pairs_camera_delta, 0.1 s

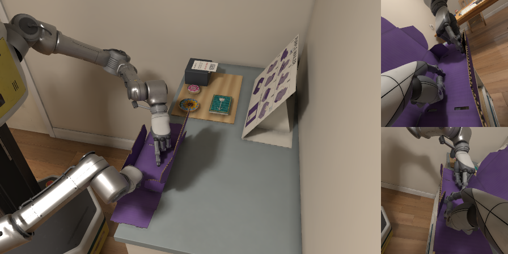R -217 207 1066, -22 61 76, 48 -61 63, 0, tips 27 86 102, 31 120 131, 6 44 70, -10 41 64. L -115 94 1210, 3 83 56, -21 -54 81, 0, tips 27 -84 103, 31 -119 131, 6 -44 69, -10 -40 64. Base. Camera 1689, -1 -74 -68

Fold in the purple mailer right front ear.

R: position x=+1 y=+1 z=+0 rotation rx=+0.0 ry=-0.1 rz=+0.0 thumb thumb_x=+0 thumb_y=-1 thumb_z=+1 index index_x=+1 index_y=-1 index_z=+1 middle middle_x=+1 middle_y=+0 middle_z=-1 ring ring_x=+0 ring_y=+0 ring_z=+0 | L: position x=-1 y=+3 z=+4 rotation rx=+2.8 ry=-0.1 rz=+0.3 thumb thumb_x=+0 thumb_y=+1 thumb_z=+0 index index_x=+0 index_y=+14 index_z=+4 middle middle_x=+0 middle_y=+0 middle_z=+0 ring ring_x=+0 ring_y=+0 ring_z=+0 | base forward=+0 left=+0 turn_left=+0.0
